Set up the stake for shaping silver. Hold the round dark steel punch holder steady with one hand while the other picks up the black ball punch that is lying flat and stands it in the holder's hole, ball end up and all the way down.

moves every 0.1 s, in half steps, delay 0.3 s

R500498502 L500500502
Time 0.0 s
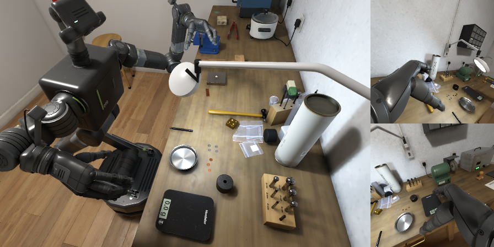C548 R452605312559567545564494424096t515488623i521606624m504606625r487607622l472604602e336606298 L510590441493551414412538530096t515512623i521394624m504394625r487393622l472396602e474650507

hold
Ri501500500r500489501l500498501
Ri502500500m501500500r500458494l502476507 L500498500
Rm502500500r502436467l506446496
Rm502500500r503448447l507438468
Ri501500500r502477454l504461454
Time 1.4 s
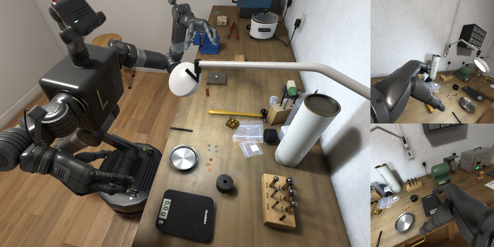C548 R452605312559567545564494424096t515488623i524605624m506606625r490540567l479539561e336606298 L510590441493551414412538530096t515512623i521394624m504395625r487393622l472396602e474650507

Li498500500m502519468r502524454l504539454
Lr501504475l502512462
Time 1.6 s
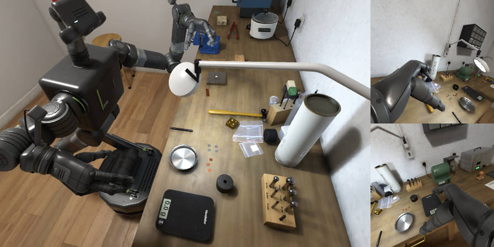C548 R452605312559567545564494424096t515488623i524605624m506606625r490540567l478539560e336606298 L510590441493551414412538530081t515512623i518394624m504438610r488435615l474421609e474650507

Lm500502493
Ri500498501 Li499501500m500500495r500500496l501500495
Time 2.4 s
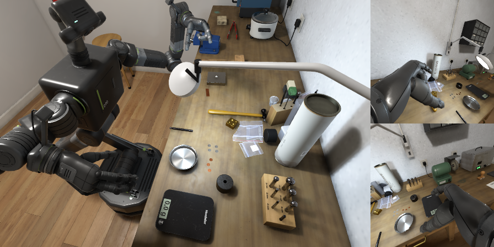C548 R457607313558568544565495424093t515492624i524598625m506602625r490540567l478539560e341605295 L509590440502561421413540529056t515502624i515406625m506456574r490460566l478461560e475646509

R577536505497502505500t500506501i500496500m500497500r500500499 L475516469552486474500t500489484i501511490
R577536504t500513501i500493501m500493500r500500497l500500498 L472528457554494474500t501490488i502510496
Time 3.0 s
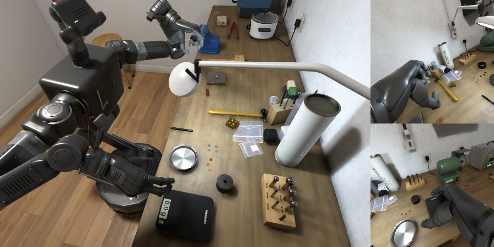C548 R478618315555571543565497424075t515505626i524593626m506595626r490540564l479539558e363606284 L504596433529587459419545538026t516484608i517428608m506456574r490460566l478461560e481629511

R575536504498500502500 L472594428530530489500t500501500
R575536504497500503500 L474594428524532489500t501498500
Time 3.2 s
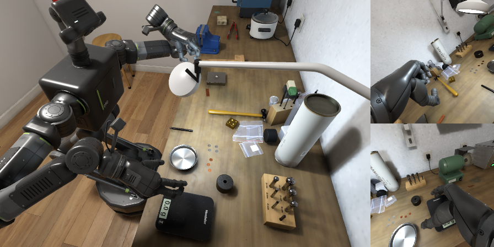C548 R488623315553573543564498424087t515497625i524598626m506598626r490540566l479539560e377611281 L501606424533591475426541554017t517476607i517432608m506456574r490460566l478461560e484625506

R572538502 L474594428524538487500t501496500
R573536504498502502500e571524507 L476590429524544487500t500498500
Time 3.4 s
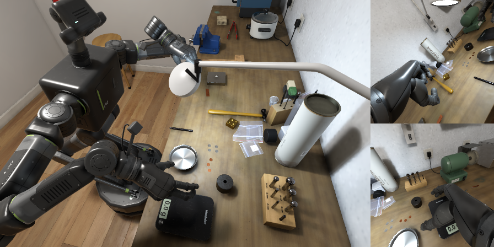C548 R496627315553573543564498424088t515496625i524598626m506599626r490540566l479539560e386614280 L499616417535592483434537565018t516477606i517433608m506456574r490460566l478461560e485627502

R573538504499502504500 L477584433524548489500t500497499i501504498m500500499r500500499l500500499
R571538505 L481576441525550494500t500498500i500501500m501500500r500500501l501500500
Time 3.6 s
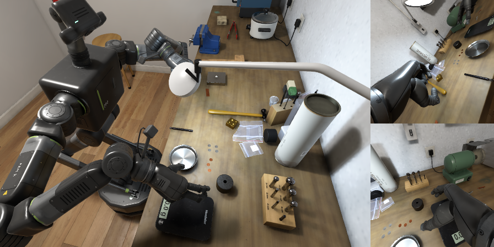C548 R502631315552574542565499424088t515495625i524598626m506599626r490540566l479539560e390616280 L497624411536592486441535573016t517476607i517433608m506456574r490460566l478461560e486630500

R561536505498500502500 L482568447528550498500t500497499i500503499m500500499r500500499l501500499
R546528504498500502500 L481562451528552504500t500499500i499498500m500500501r500500501l501500500
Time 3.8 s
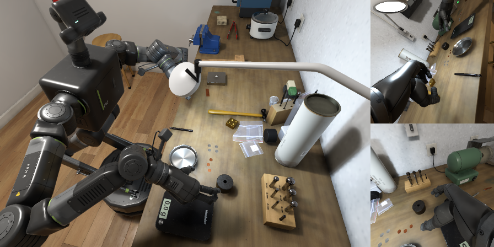C548 R511636315551575542564499423088t515495625i524598626m506599626r490540566l479539560e401619281 L494635402539591489460528587014t517474606i517433608m506456574r490460566l478461560e485636495

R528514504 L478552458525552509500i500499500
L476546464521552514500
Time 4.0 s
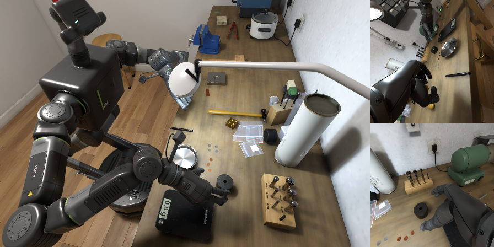C548 R518640316550576542564500423088t515495625i524598626m506599626r490540566l479539560e407622283 L493643397538592491476519595012t517473606i517435608m507456574r490460566l479461559e486637492

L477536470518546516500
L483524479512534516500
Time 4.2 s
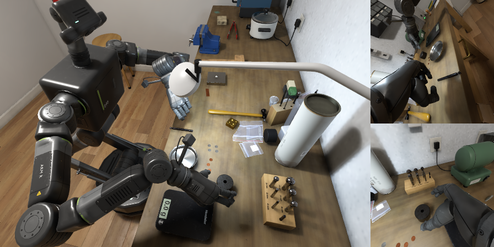C548 R521642316549577542564500423088t515495625i524598626m506599626r490540566l479539560e411623284 L491649392534594494494509599012t517472606i517434607m506457574r490460566l479461559e487638488

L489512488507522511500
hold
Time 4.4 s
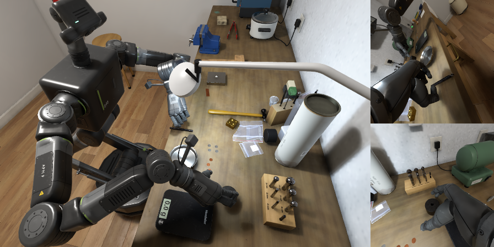C548 R522642316549577541564500423088t515495625i524598626m506599626r490540566l479539560e411623284 L488652389529596495507503600012t517472606i517434608m506457574r490460566l479461559e487638487

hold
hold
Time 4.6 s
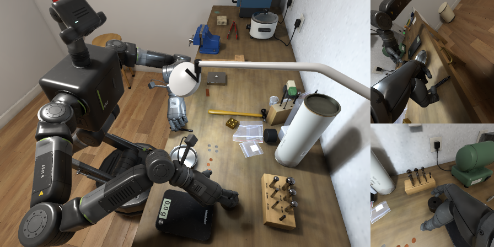C548 R522642316549577541564500423088t515495625i524598626m506599626r490540566l479539560e411623284 L487655387522597496519500598012t517472606i517434608m506457574r490460566l479461559e488638483

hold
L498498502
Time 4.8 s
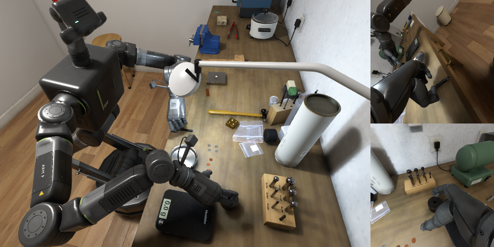C548 R522642316549577541564500423088t515495625i524598626m506599626r490540566l479539560e411623284 L486655387522598496520500598012t517472606i517434608m506457574r490460566l479461559e488638483

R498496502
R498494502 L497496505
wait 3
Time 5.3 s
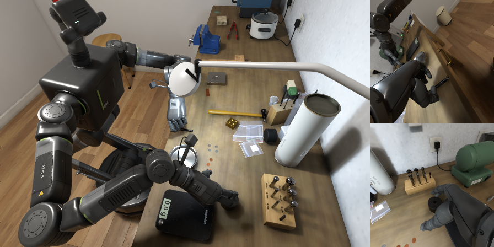C548 R522642316549577541564500423088t515495625i524598626m506599626r490540566l479539560e411623284 L486655387522597496520500598012t517472606i517434608m506457574r490460566l479461559e488638483

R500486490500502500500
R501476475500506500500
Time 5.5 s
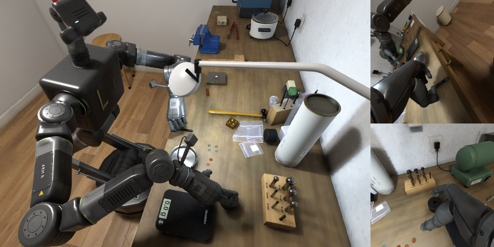C548 R522642316549577541564500423088t515495625i524598626m506599626r490540566l479539560e411623284 L486655387522597496520500598012t517472606i517434608m506457574r490460566l479461559e488638483

R503478456500510500500
R505492448498510500500
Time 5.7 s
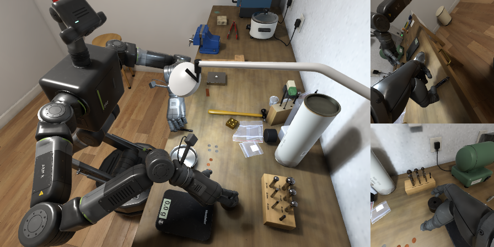C548 R522641315549577541564500423088t515495625i524598626m506599626r490540566l479539560e411623284 L486655387522597496520500598012t517472606i517434608m506457574r490460566l479461559e488638483

R504506454498508500500
R503514469500506500500
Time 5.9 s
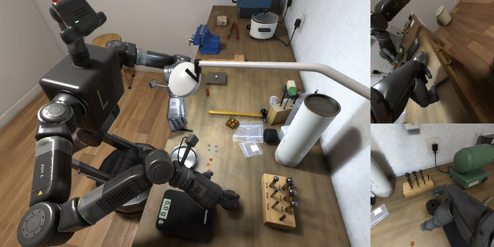C548 R522639312551576540562500422088t515495625i524598626m506599626r490540566l479539560e411622284 L486655387522597496520500598012t517472606i517434608m506457574r490460566l479461559e488638483

R500512484500504500500
hold
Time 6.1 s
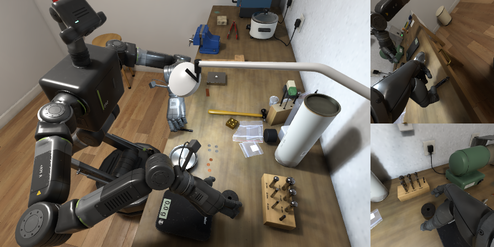C548 R523639305552577538559500419088t515495625i524598626m506599626r490540566l479539560e410622284 L486655387522597496520500598012t517472606i517434608m506457574r490460566l479461559e488638483

hold
hold
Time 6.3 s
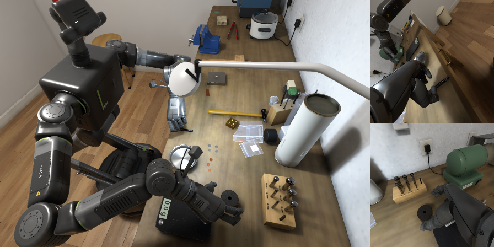C548 R523641303552577537558500418088t515495625i524598626m506599626r490540566l479539560e409622284 L486655387522597496520500598012t517472606i517434608m506457574r490460566l479461559e488638483

hold
R504512509t500501500i500498500m500498500 L501506504
R509526514t500504500i500496500m500496500 L501512506500502500500
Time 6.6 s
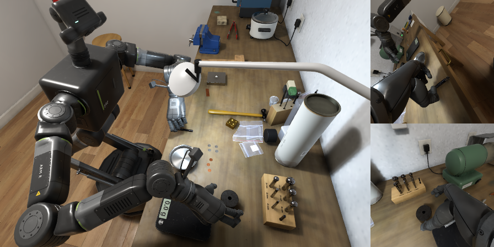C548 R523641303552577537558500418088t515495625i524598626m506599626r490540566l479539560e409622284 L486655387522597496520500598012t517472606i517434608m506457574r490460566l479461559e488638483

R514536517 L501518506
R516536515t500504500m500498500 L501518504
R516536515t500515501i500493501m500492500r500500498l500500498 L498520502
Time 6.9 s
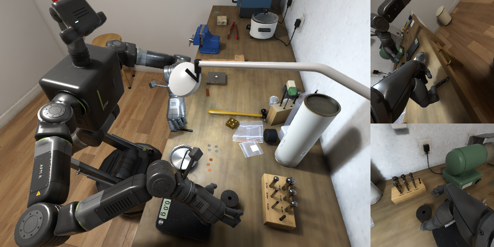C548 R524643304552577537558500418087t515496625i524597626m506598626r490540566l479539560e410624284 L486656387522597496520500598012t517472606i517434608m506457574r490460566l479461559e487639484

R515532513t500501500i500499500m500499500r500501500l501500500 L498518502
R511524512t500497500i500501500r500500501 L498516502
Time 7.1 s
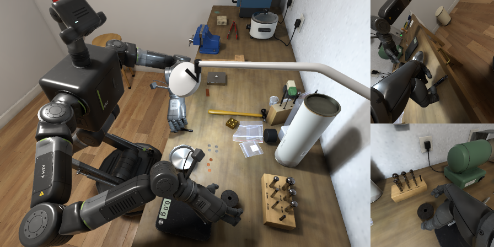C548 R526647305552577537558500418081t515499625i524594626m506595626r490540566l479539560e412625285 L487658388522597495521500598012t517472606i517434608m506457574r490460566l479461559e487640484

R508516508t500492499i500504499r500500501l500500501 L498512502
R503506503
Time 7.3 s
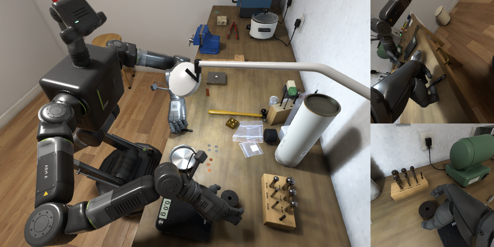C548 R527651306552577537558500418071t515506625i524591626m506592626r490540565l479539559e413627286 L487660388522598496521500598012t517472606i517434608m506457574r490460566l479461559e486641485

hold
R498498502
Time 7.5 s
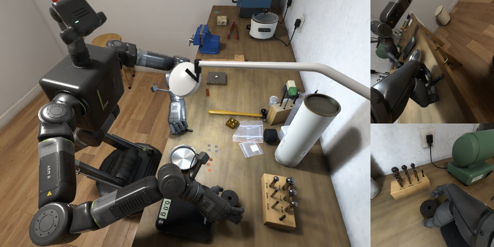C548 R528653307552577537558500418074t515503625i524592626m506593626r490541566l479539559e414627286 L487661388522598495521500598012t517472606i517434608m506457574r490460566l479461559e486641485

hold
hold
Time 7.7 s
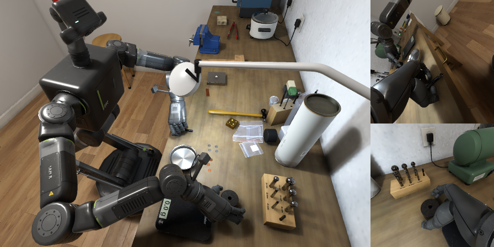C548 R529654307552577537558500418080t515499625i524594625m506594626r490540566l478539560e414628286 L487662388522598495521500598012t517472606i517434608m506457574r490460566l479461559e486642485

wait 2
L498500502
hold
L498502502
L498502502
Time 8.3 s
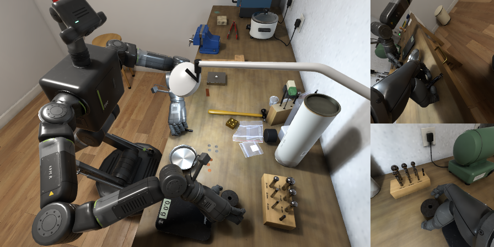C548 R529655308552577537558500418080t515499625i524594625m506594626r490540566l478539560e414628286 L487662388522598495521500598012t517472606i517434608m506457574r490460566l479461559e486642485

L498504502
hold
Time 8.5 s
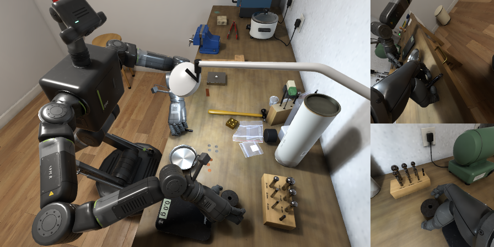C548 R529655308552577537558500418080t515499625i524594625m506594626r490540566l478539560e414628286 L487662388522598495521500598012t517472606i517434607m506457574r490460566l479461559e486642485

L498502502
hold
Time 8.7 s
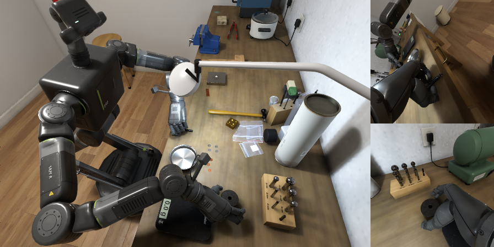C548 R529655308552577537558500418080t515499625i524594625m506594626r490540566l478539560e414628286 L487662388522597495521500598012t517472606i518434607m506457574r490460566l479461559e486642485

Li499499501
L498500502500500498500i499499502
hold
Li499498502
hold
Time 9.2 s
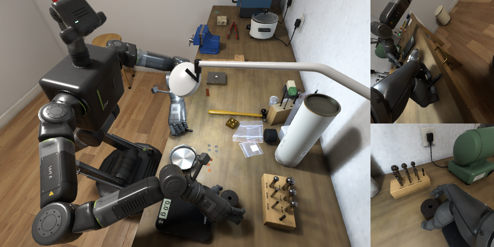C548 R529655308552577537558500418080t515499625i524594625m506594626r490540566l478539560e414628286 L487663388522597495521500598012t517472606i517434607m506457574r490460566l479461559e486642485

hold
R497496503t500504500i500494500m500495500 Lt500495500i500504501
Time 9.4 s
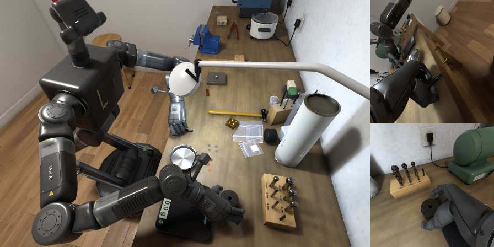C548 R529655308552577537558500418080t515499625i524594625m506594626r490540566l478539560e414628286 L487662388522597495521500598012t517472606i517434607m506457574r490460566l479461559e486642485

R495494505t500510500i500488500m500489500
Rt500511500i500487500m500488500 Li500505500
Rt500510500i500488500m500488500 Li501505500
Rt500510500i500490500m500489500 Li501505500
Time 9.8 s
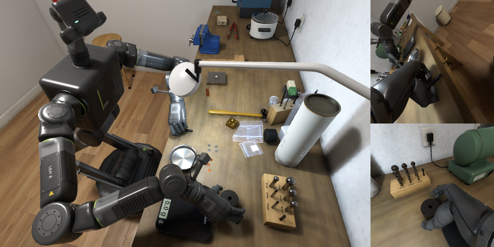C548 R529654308552577537558500418075t515501625i524591625m506591626r490540566l478539560e414628286 L487662387522597495521501598009t517470606i517435608m506457574r490460566l479461559e486642485

Rt500510500i500495500m500495500 Lt500499500i500505500
Rt500503500i500498500m500497499 Lt500498500i500504500
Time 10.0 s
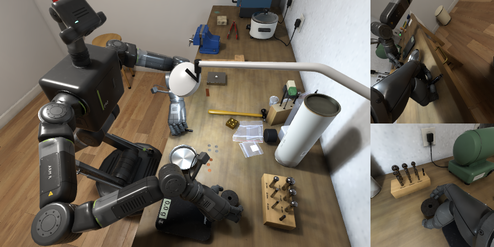C548 R528654308552577537558500418059t515509625i524582625m506583626r490540566l478539560e414628286 L487662387522597495521500598005t517468606i518438608m506457574r490460566l479461559e486642485

Rt501515498i499493499m500492497r500500498l501500498 Lt500497500i500504501
Rt502527495i499487498m500486496r500500497 Lt500497500i500504501
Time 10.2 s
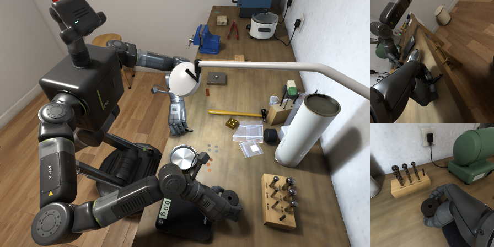C548 R528654308552577537557500418052t515512625i524578625m506579626r490540566l478539560e414628286 L487662387522597495521500598003t517467606i519441607m506457574r490460566l479461559e486642485

Rt502530493i499485497m500485495l501500497 Lt501500500i500500501
Rt502532492i498482496m500482495r500500497 Lt501495497i501504497m500500498r500500499l500500499
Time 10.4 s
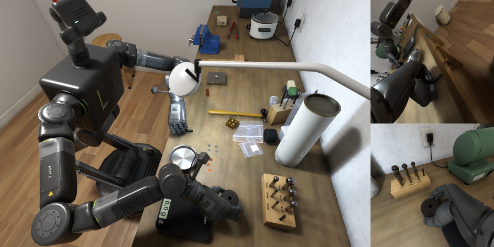C548 R528654308552577537558500418052t515512625i524579625m506579626r490540566l478539560e414628286 L487662387522597495521500598001t517466606i518443607m506457574r490460566l479461559e486642485

Rm500481495r500500497l501500497 Lt502489493i502510493m500500497r500500497l500500498
Lt502484491i503514491m500500497l500500497
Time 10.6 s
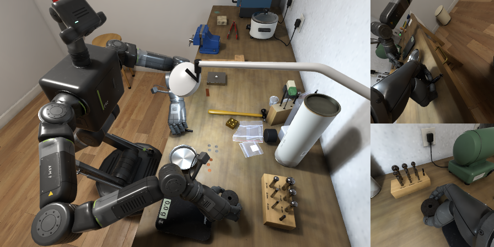C548 R528654308552577537558500418050t515513625i524578625m506579625r490540564l479539558e414628286 L487662387522597495521500598000t517465607i519444608m506457574r490460566l479461559e486642485

Rr500500497l500500498 Lm500500497r500500497
Rm499482495l500500498 Li503515491m500500497r500500497l501499497
